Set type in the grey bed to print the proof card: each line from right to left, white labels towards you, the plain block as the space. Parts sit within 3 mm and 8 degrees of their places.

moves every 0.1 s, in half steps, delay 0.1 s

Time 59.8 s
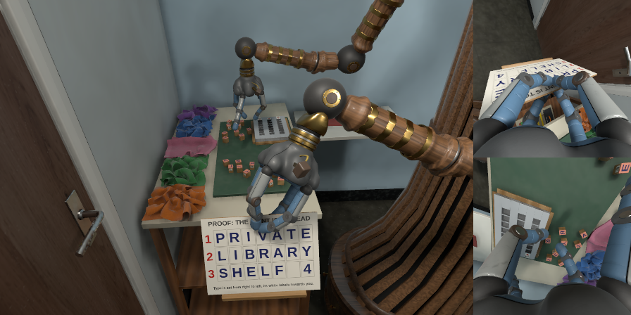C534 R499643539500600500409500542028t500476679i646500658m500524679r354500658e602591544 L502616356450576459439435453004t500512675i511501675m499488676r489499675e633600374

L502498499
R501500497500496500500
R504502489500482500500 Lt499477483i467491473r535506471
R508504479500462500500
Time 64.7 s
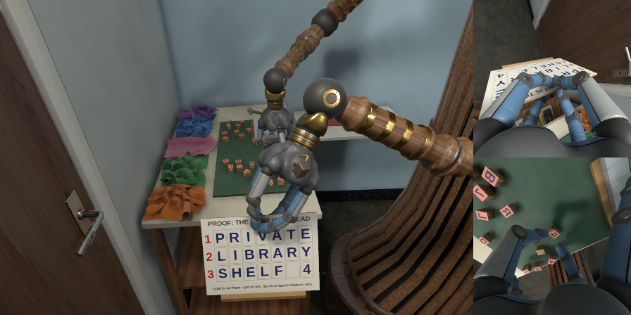C534 R522660497499600500598501521028t500476679i646500658m500524679r354500658e583562578 L501616356450576459440435453004t500512675i511500675m499488676r489499675e633600374

R502498499500498500500 Lt498477483
Lt498477483
Lt498477483r535508470
R501504502 Lt498477483m507536470
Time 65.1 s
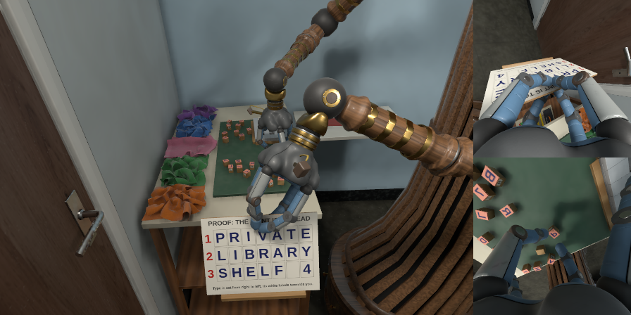C534 R522660497499600500598501522028t500476679i646500658m500524679r354500658e582562578 L502616356450576459440435454004t500512675i511500675m499488676r489499675e633600374

R501514508499502498500 Lt498477483
R502522510 Lt498477483
R501522506500502500500 Lt498477483
R500518500 Lt498477483i467486472
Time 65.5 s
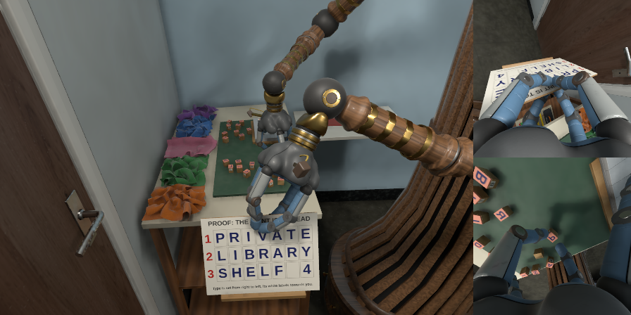C534 R522664499500600500598500521028t500476679i646500658m500524679r354500658e583563578 L502616356450576459440435454004t500512675i511500675m499488676r489499675e633600374

R502514499e502510490 Lt498477483
R502508499e503508492 Lt498477483m508536470
Lt498477483i467486473r535509471
Lt498477483
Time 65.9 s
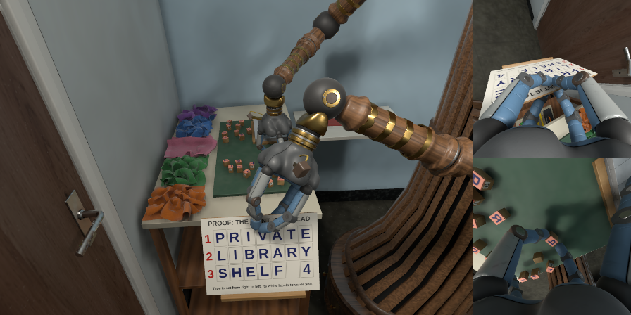C534 R522667499500600500598500521028t500476679i646500658m500524679r354500658e584565577 L502616356450576459440435454004t500511675i511500675m499488676r489499675e633600374

Lt498477483
Lt498477483
Rt500505500m500495500 Lt498477483
Lt498477483
Rt500505500m500494500 Lt498477483
Rt500505500m500494500 Lt498477483
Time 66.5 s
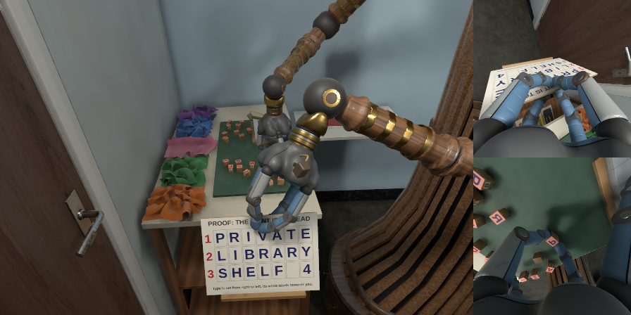C534 R522667499500600500598500521020t500480679i646500658m500520679r354500658e584565577 L502616356450576459440435454004t500511675i511500675m499488676r489499675e633600374

Rt500502499m500496498 Lt498477484
Rt500502498i497500502r503500502 Lt498477484
R503494501i496500503r504500503 Lt498477483
R503484501i497500503r503500503 Lt497477483
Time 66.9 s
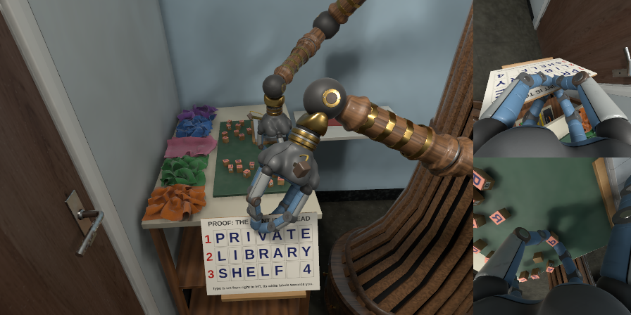C534 R522666499500600500598500521019t500481679i643500660m500519679r357500660e584564577 L502616356450576459440435454004t500511675i511500675m499488676r489499675e633600374

R502470499i495500504r505500504 Lt497477483
R502460499 Lt497477483i467485472
R501458506500510500500 Lt497477483
R499462522503528501500i498500502r502500502 Lt497477483
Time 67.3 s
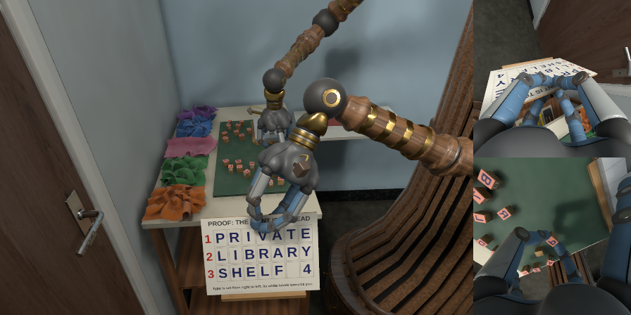C534 R522660499500600500598500520019t500481679i639500664m500519679r361500664e584563579 L502616356450576459440435454004t500511675i511500675m499488676r489499675e633600374

R497466541503552503500 Lt497477483
R493468562502578505500e561530510 Lt497477483
R493474576502596505500i501500499r499500499e576540503 Lt497477483
R493486578502600505500i503500498r497500498e573544491 Lt497477483
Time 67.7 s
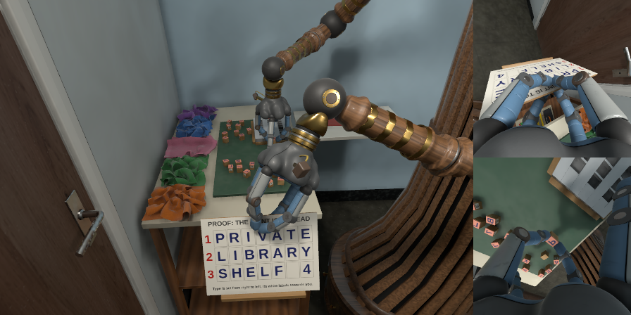C534 R521653510498600502596503473019t500481679i638500665m500519679r362500665e592565582 L501616356450576459439435454004t500511675i511500675m499488676r489499675e633600374

R492496578503600507500e569544482 Lt497477483
R492500578502600510500e567546474 Lt497477483m509536469
R491500577502600510500e563546465 Lt497477483
R493500576500600511500 Lt497477483r535510470
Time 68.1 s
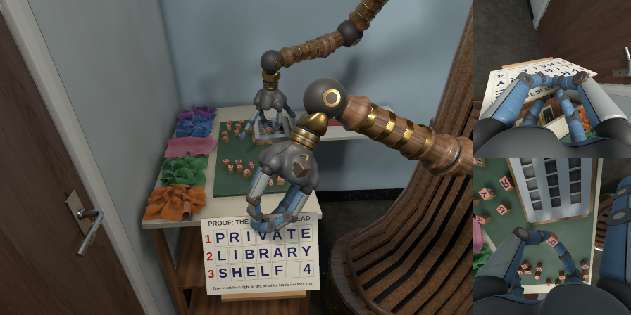C534 R518652530495600506541507409019t500481679i639500664m500519679r361500664e613577577 L502616356450576459440435454004t500511675i511500675m499488676r489499675e633600374

R491500577500600511500 Lt497477483
R492500578499598513500 Lt497477483
R491500577499598513500 Lt497477483
R491500577498598514500 Lt497477483
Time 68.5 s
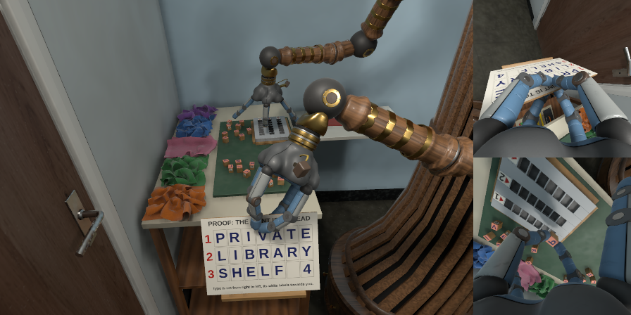C534 R516652545492599509475506403019t500481679i639500664m500519679r361500664e621584569 L502616356450576459439435454004t500511675i511500675m499488676r489499675e633600374

R491500577497598517500 Lt497477483
R491500577497600517500 Lt497477483
R492502574497598517500 Lt497477483i467484472
R492512574495594518500 Lt497477483
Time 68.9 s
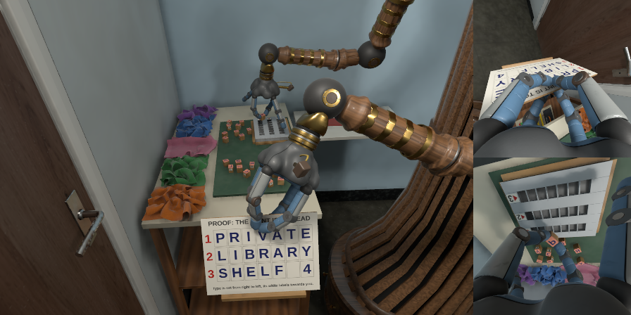C534 R513652563489599512415496447019t500481679i639500664m500519679r361500664e625592556 L502616356450576459440435454004t500511675i511500675m499488676r489499675e633600374

R492516561496576515500 Lt497477483
R496514539498550510500 Lt497477483
R498510521501526506500 Lt497477483
R501504506502510504500 Lt497477483
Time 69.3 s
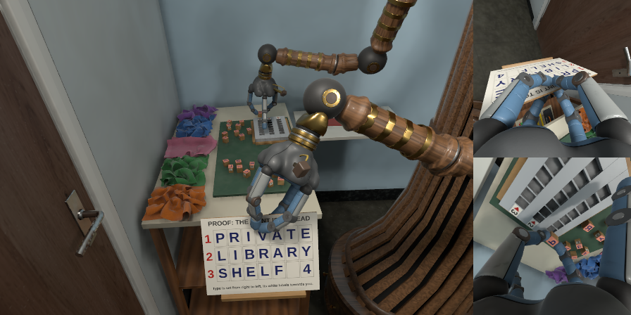C534 R512655575487598515401487496019t500481679i639500664m500519679r361500664e624595547 L501616356450576459440435454004t500511675i511500675m499488676r489499675e633600374

R501500502501504502500 Lt497478483
Lt497478483
Lt497478483m510536469
Lt497478484r535510471
Lt497478484
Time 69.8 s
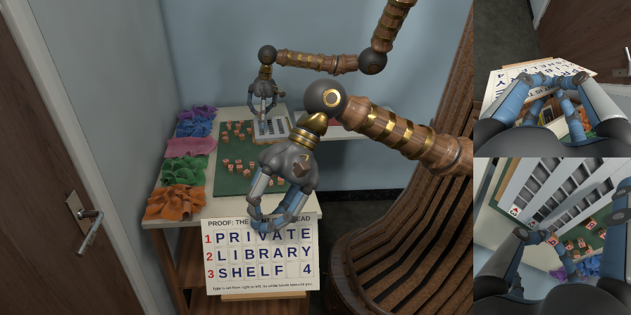C534 R512656575486598515401486498019t500481679i639500664m500519679r361500664e624595546 L502616356450576459440435454004t500511675i511500675m499488676r489499675e633600374

Lt497478483
Lt497478483
Lt497478483
Lt497478483
R502506499500498500500 Lt497478483
R502514499 Lt497478484
R502518499 Lt497478484
R501516497498500501500 Lt497478484
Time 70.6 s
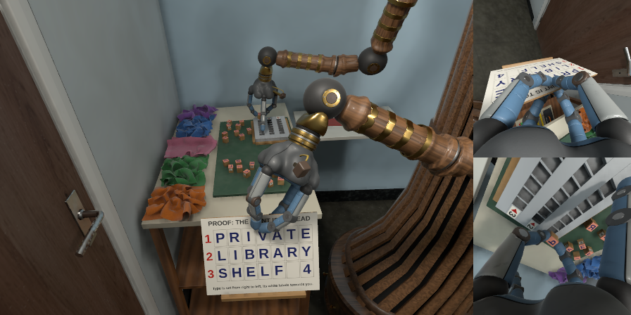C534 R512658575486598515401487497019t500481679i639500664m500519679r361500664e624595546 L502616356450576459440435454004t500511675i511500675m499488676r489499675e633600374

R501512497 Lt497478484
R504510498 Lt497478484
Lt497478484i467483473
R504500498 Lt497478484m510537469
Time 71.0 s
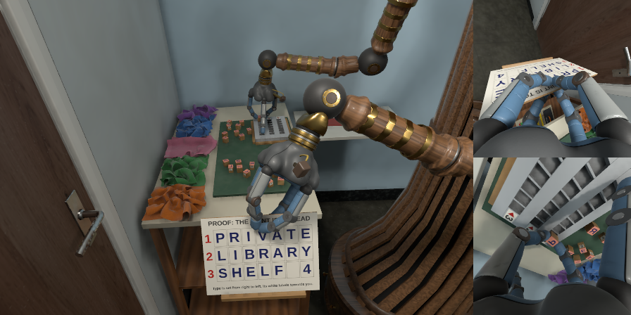C534 R512661575486598514401486497019t500481679i639500664m500519679r361500664e624596545 L502616356450576459440435454004t500511675i511500675m499488676r489499675e633600374

R505498496 Lt497478484
R507500492499500498500 Lt497478484i467483472r535511471
R505502496495500494500 Lt497478484
R499502503489500490500 Lt497478484
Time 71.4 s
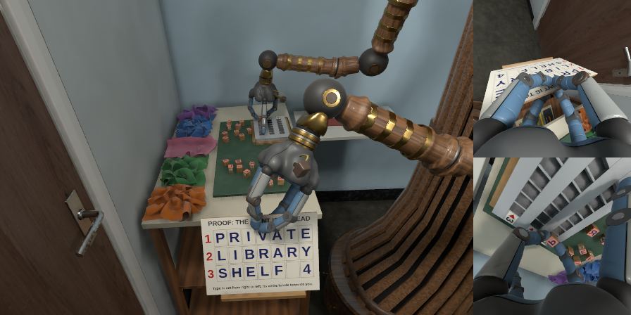C534 R513661574487598513401487498019t500481679i639500664m500519679r361500664e624596544 L502616356450576459440435454004t500511675i511500675m499488676r489499675e633600374

R496504511483500486500 Lt497478484
R492506512479500483500 Lt497478484
R493504508485500487500 Lt497478484
R497502503492500493500 Lt497478484m511537469
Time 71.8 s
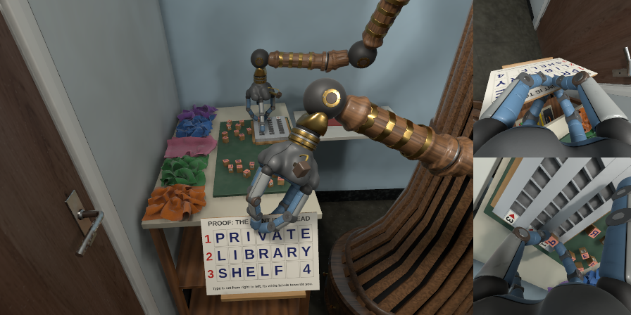C534 R511663576498600501400498499019t500481679i639500664m500520679r361500664e617591555 L501616356450576459440435454004t500511675i511500675m499488676r489499675e633600374

Lt497478484
R502496499498500501500 Lt497478484
Lt497478484
Lt497478484
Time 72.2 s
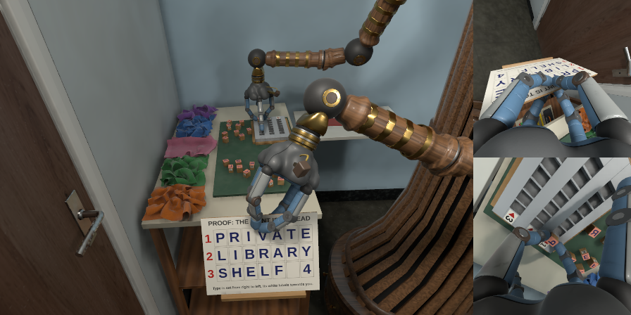C534 R511663576500600499400500499019t500481679i639500664m500519679r361500664e614589558 L502616356450576459440435454004t500511675i511500675m499488676r489499675e633600374

Lt497478484
Lt497478484
Lt497478484
R503500497 Lt497478484
Lt497478484
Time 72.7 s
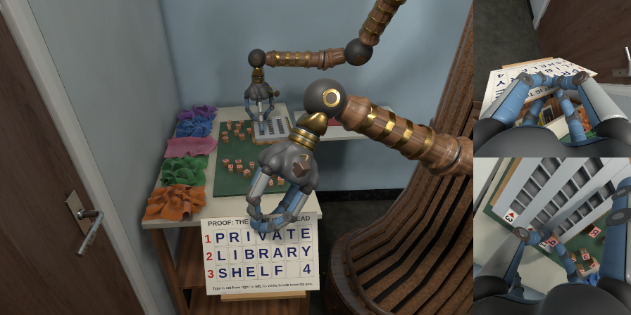C534 R511663576500600499400500499019t500481679i639500664m500519679r361500664e614589558 L502616356450576459440435454004t500511675i511500675m499488676r489499675e633600374

Lt497478484
Lt496478484
Lt496478484m511537468
Rt500501500i501500499m500498499r499500499 Lt496478484
Rt500499500i501500500m500499500r499500500 Lt496478484
Rm500501500 Lt496478484i467482472
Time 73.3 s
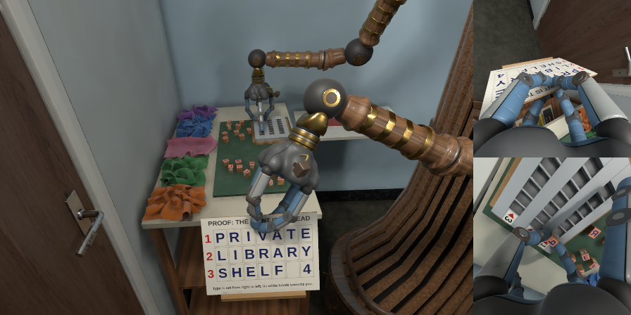C534 R511664575500600499400500499019t500481679i638500664m500520679r362500664e614589558 L502616356450576459440435454004t500511675i511500675m499488676r489499675e633600374

Rt500498500i501500499m500502500r499500499 Lt496478484
Rt500498500m500503500 Lt496478484
Rt500497500i500500501m500504500r500500501 Lt496478484
Ri503500497m500503500r497500497 Lt496478484
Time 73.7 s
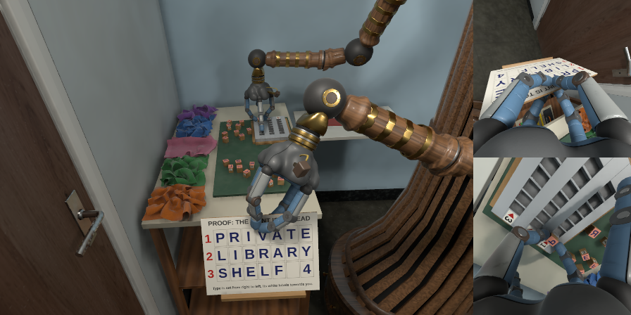C534 R511664575500600499400500499023t500479679i639500664m500521679r361500664e614589558 L502616356450576459440435454004t500511675i511500675m499488676r489499675e633600374

Ri505500496r495500496 Lt496478484
R502492499i505500496r495500496 Lt496478484
R502484499i508500493r492500493 Lt496478484
R502474499e497494512 Lt496478484
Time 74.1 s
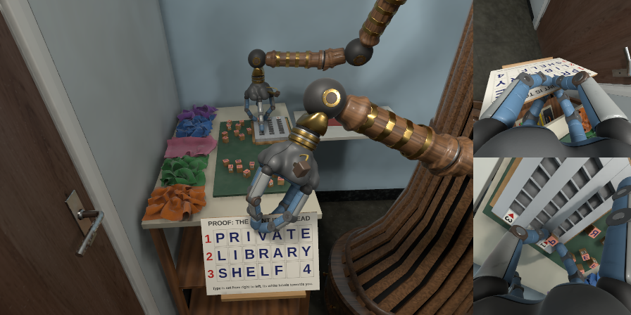C534 R511663575500600499400500499028t500476679i641500662m500524679r359500662e614589558 L502616356450576459440435454004t500511675i511500675m499488676r489499675e633600374

R502466499 Lt496478484m512537468
R500464496500490500500i503500497r497500497 Lt496478484
R495470489500476500500 Lt496478484
R488480483500456500500i504500497r496500497 Lt496478484
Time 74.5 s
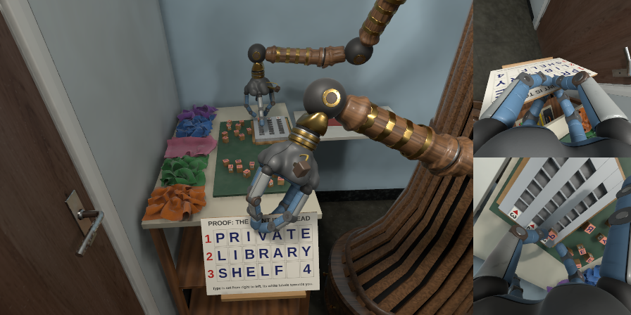C534 R511657575500600499400500496028t500476679i643500660m500524679r357500660e614588560 L502616356450576459440435454004t500511675i511500675m499488676r489499675e633600374

R482490475500434500500i504500496 Lt496478484
R477496469500420500500i502500498r498500498e476472539 L502498499t496478484
R476498467500416500500e473468543 Lt496478484
R477498469501416502500e472468539 Lt496478484
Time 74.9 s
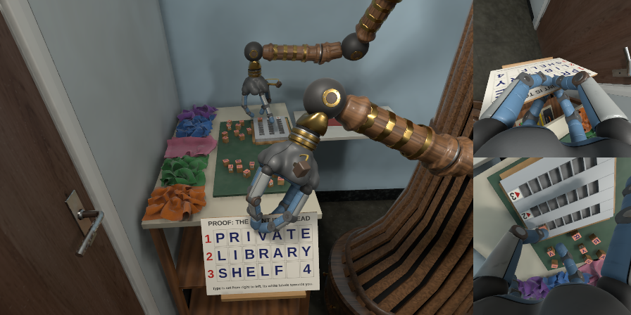C534 R507654570500600499413500451028t500476679i646500657m500524679r354500657e611584566 L501616356450576459440435454004t500511675i511500675m499488676r489499675e633600374

R477498469501416502500 Lt496478484
R477500469500416500500 Lt496478485
R477506469498416501500 Lt496478485
R476514467498416501500 Lt496478484
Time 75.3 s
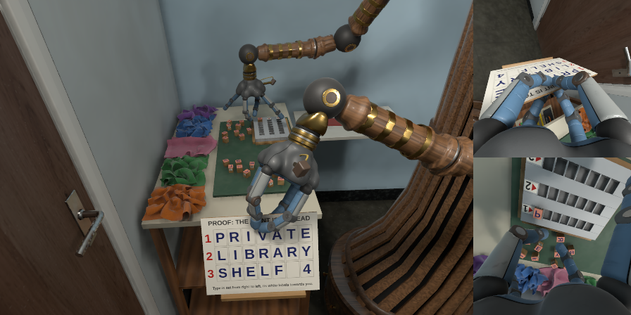C534 R501655563501600500460500408028t500476679i646500658m500524679r354500658e604577574 L502616356450576459440435454004t500512675i511500675m499488676r489499675e633600374

R477518469500420500500 Lt496478484
R482516475501434502500 Lt496478484
R490512483499456503500 Lt496478484
R496508491498478501500 Lt496478484
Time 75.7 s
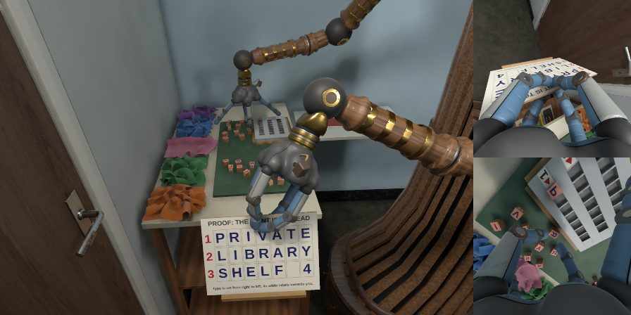C534 R496659557500600501519500402028t500476679i646500658m500524679r354500658e597571577 L501616356450576459440435454004t500511676i511500675m499488676r489499675e633600374

R499502494500492500500 Lt496478484
R501498497500498500500 Lt496478484
Lt496478484
Lt496478484
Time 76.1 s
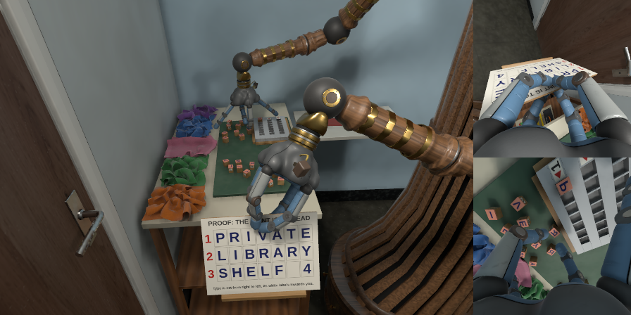C534 R495660556500600500529500404028t500476679i646500658m500524679r354500658e595571577 L502616356450576459440435454004t500511676i511500675m499488676r489499675e633600374

Lt496478484
Lt496478484
Lt496478484
Lt496478484
Lt496478484
Lt496478484r534512471
Lt496478484m513537468
Lt496478484
Lt496478484
R504498498 Lt496478484
R511508500501500502500 Lt496478484
R516520502 Lt496478484
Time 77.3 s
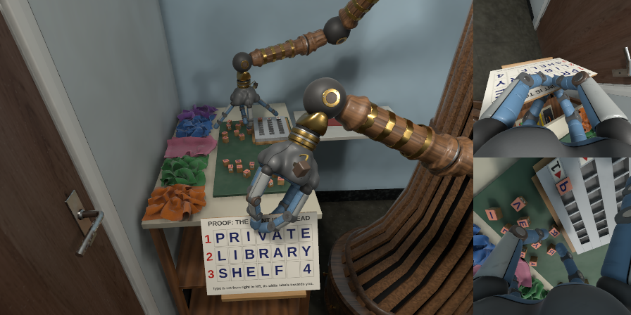C534 R495660556500600500529500404028t500476679i646500658m500524679r354500658e595571577 L501616356450576459440435454004t500512676i511500675m499488676r489499675e633600374

R512524501 Lt496478484
R504522500 Lt496478484
R504518498 Lt496478484
R504512498e494498501 Lt496478484
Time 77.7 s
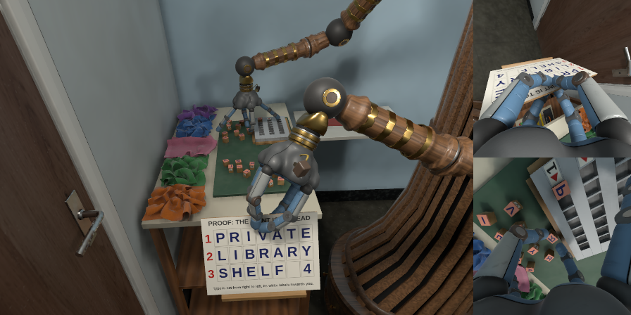C534 R497665556500600500529500404028t500476679i646500658m500524679r354500658e597573576 L502615356450576459440435454004t500512676i511500675m499488676r489499675e633600374

Lt496478484
Lt496478484
Lt496478484
Lt496478484
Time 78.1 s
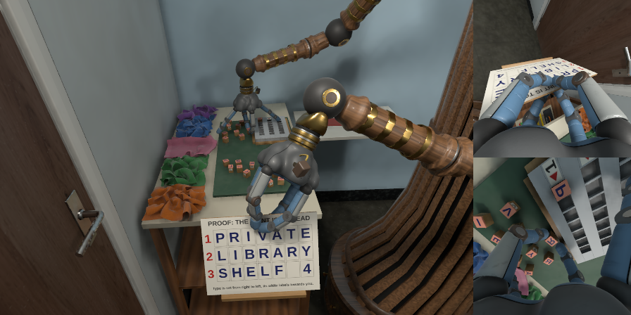C534 R497667556500600500529500404028t500476679i646500658m500524679r354500658e597572576 L502616356450576459440435454004t500512676i511500675m499488676r489499675e633600374

Rt500503500m500496500 Lt496478484
Rt500505500m500494500 Lt496478484
Rt500505500 Lt496478484
Rt500505500m500494500 Lt496478484
Rt500502499m500497498 Lt496478484
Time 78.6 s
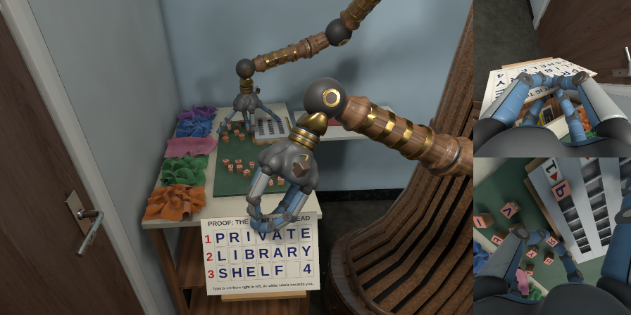C534 R497667556500600500529500404020t500480679i646500658m500520680r354500658e597572576 L501616356450576459440435454004t500512676i511500675m499488676r489499675e633600374

Rt500502498i497500503m500496497r503500503 Lt496478484
R502496499i494500505m500496497r506500505 Lt496478484r534512472
R502488499i495500504r505500504 Lt496478484
R502476499 Lt496478484
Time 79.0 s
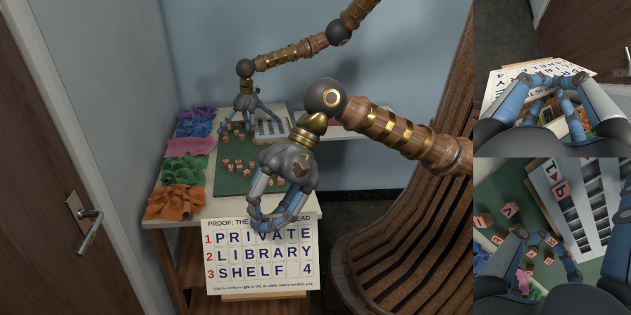C534 R497667556500600500529500404019t500481679i643500660m500519679r357500660e597572576 L501616356450576459440435454004t500512676i511500675m499488676r489499675e633600374

R502464499i497500502r503500503 Lt496478484
R502458499500504500500 Lt496478484
R505458502501516502500 Lt496478484
R511464506502532504500i498500502r500500499 Lt496478484
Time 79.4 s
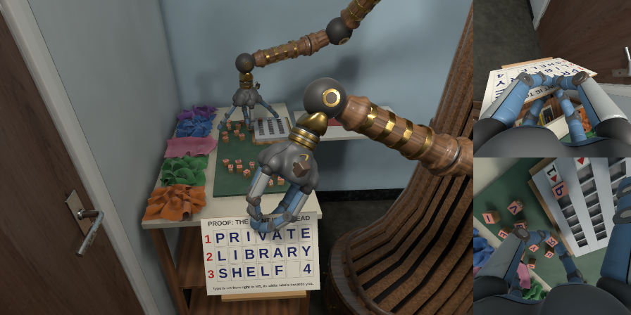C534 R497660556499600500528501404019t500481679i639500663m500519679r361500663e598571578 L501616356450576459440435454004t500512676i511500675m499488676r489499675e633600374

R518468511502556505500r498500498 Lt496478483
R524470515505576506500r499500499 Lt496478483m514537467
R527480516504582509500m500497499r502500501 Lt496478484
R525492517504584509500 Lt496478484
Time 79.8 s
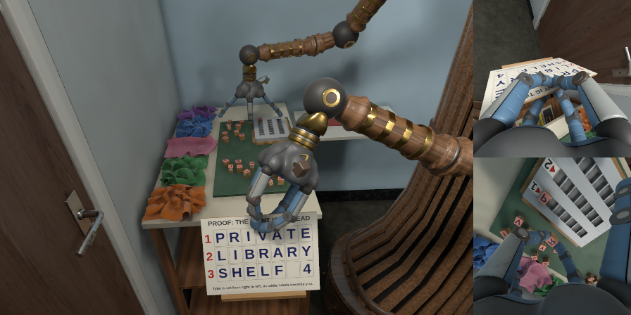C534 R500653559496600503488503401019t500481679i637500665m500519679r361500663e606576576 L501616356450576459440435454004t500511675i511500675m499488676r489499675e633600374

R525498517502584510500e536540453 Lt496478484i467482471
R525500517501584513500e538540448 Lt496478484
R526500519502584514500 Lt496478484
R527500516500582515500 Lt496478484
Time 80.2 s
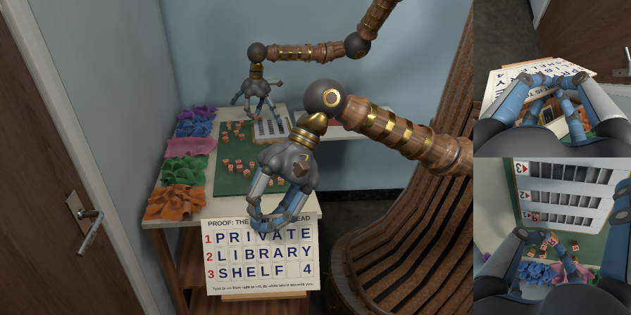C534 R505652564491599508430500428019t500481679i637500665m500519679r364500665e616586565 L501616356450576459440435454004t500511675i511500675m499488676r489499675e633600374

R524506515500580515500 Lt496478484
R523514516499574513500 Lt496478484
R518518510499554512500 Lt496478484
R511514506501532506500e508510470 Lt496478484
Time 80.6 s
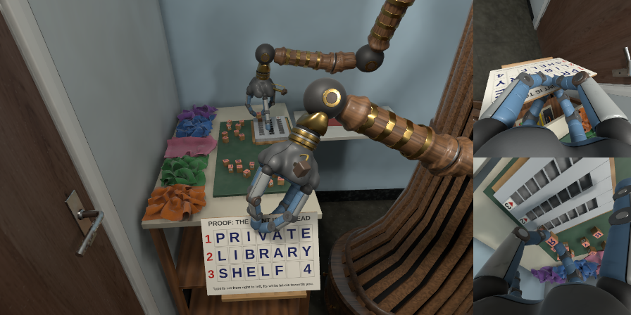C534 R510653568487598514402490481019t500481679i637500665m500519679r364500665e623595548 L502616356450576459440435454004t500511675i511500675m499488676r489499675e633600374

R505506502501514502500 Lt496478484
R503502501501506502500 Lt496478484
Lt496478484
Lt496478484
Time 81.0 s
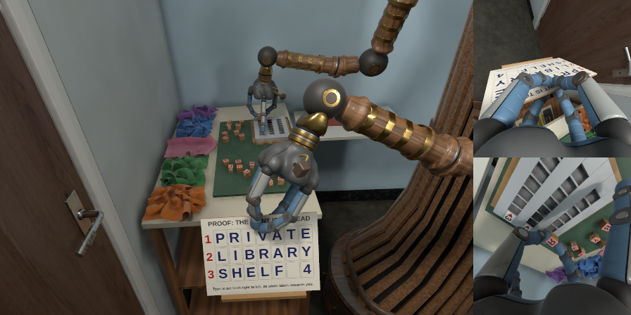C534 R511656569486598516401487498019t500481679i637500665m500519679r364500665e624596543 L501616356450576459440435454004t500511675i511500675m499488676r489499675e633600374

Lt496478484
Lt496478484
Lt495478484
Lt495478484
R503500501 Lt495478484
R504508500499498498500 Lt495478484
R505516502497498499500 Lt495478484
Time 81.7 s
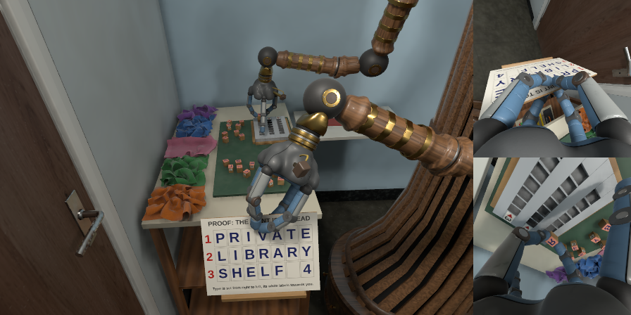C534 R511656569486598516401487497019t500481679i637500665m500519679r364500665e624596543 L501616356450576459440435454004t500511675i511500675m499488676r489499675e633600374

R503518501497498499500 Lt495478484
R503516501 Lt495478484
R502512499 Lt495478484
R504508498 Lt495478484
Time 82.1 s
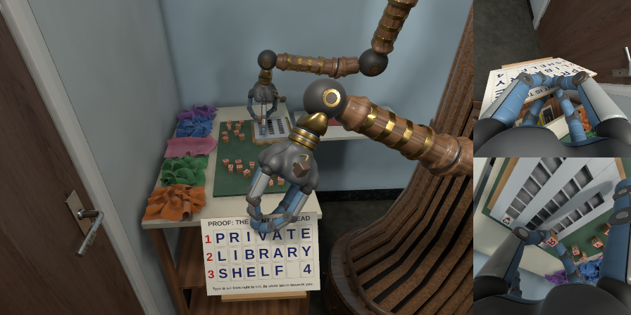C534 R512660569487598514401488496019t500481679i637500665m500519679r364500665e624596544 L501616356450576459440435454004t500511675i511500675m499488676r489499675e633600374

R504504498 Lt495478484
Lt495478484
R505498496 Lt495478484
R507498492 Lt495478484
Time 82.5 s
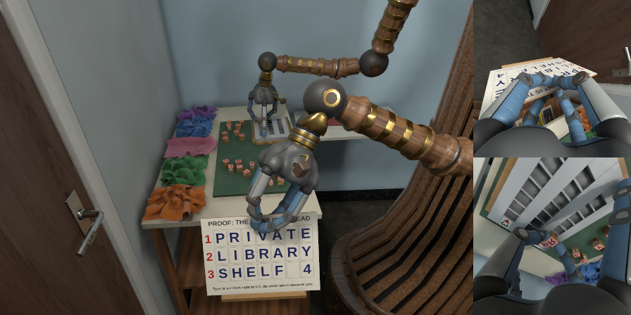C534 R512661569487598514401487496019t500481679i637500665m500519679r364500665e624596543 L502616356450576459440435454004t500511675i511500675m499488676r489499675e633600374

R505500498496500495500 Lt495478484
R499504503488500488500 Lt495478484
R493504510482500484500 Lt495478484
R492504512479500483500 Lt495478484
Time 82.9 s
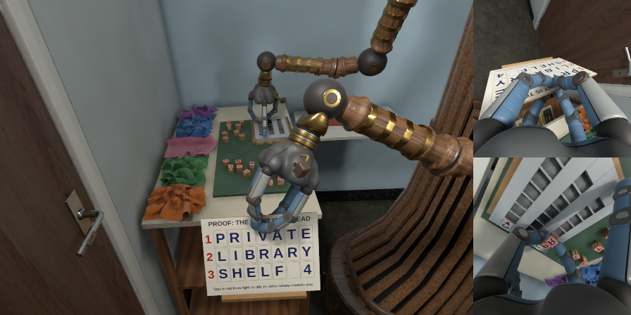C534 R512662568491599511400491497019t500481679i637500665m500520679r364500665e622595546 L502616356450576459440435453004t500511675i511500675m499488676r489499675e633600374

R495504509485500487500 Lt495478484
R497502503492500493500 Lt495478484
R500500500 Lt495478484
R502498499498500501500m500496498 Lt495478484
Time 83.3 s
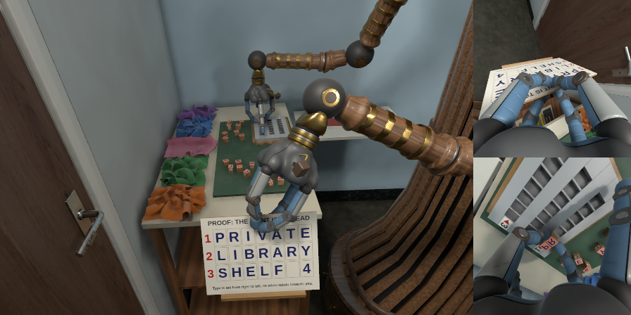C534 R511663570501600500400501497019t500481679i637500665m500520679r364500665e614590556 L501616356450576459439435454004t500511675i511500675m499488676r489499675e633600374

Lt495478484
R502498499 Lt495478484
Rt500501499m500497498 Lt495478484
Rt500501500m500499500 Lt495478484m515538467
